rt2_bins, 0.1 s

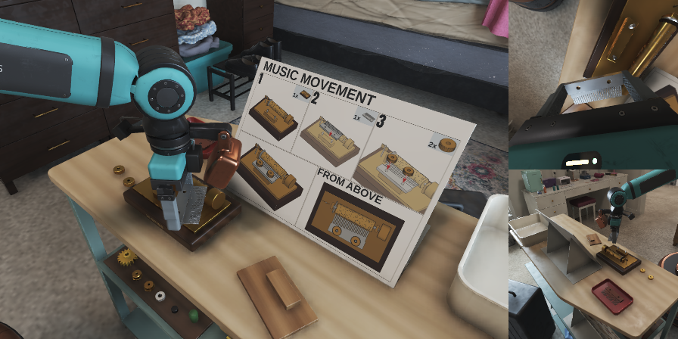R 648 -215 868, 0 0 -100, 70 72 0, 99. Camera 443 -643 1304, 52 59 -62, 75 -66 1

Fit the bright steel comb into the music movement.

0 127 132 128 127 129 142 48
